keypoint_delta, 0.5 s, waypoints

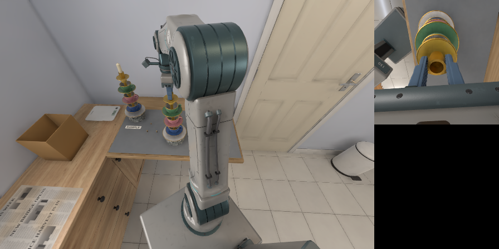R -79 380 537, -1 100 0, 2 0 100, 28. Base. Head -31 48. Camera 1554, 0 74 67, 100 0 0

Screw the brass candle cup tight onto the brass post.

R501506500494500515506500485 B500500501 E501500
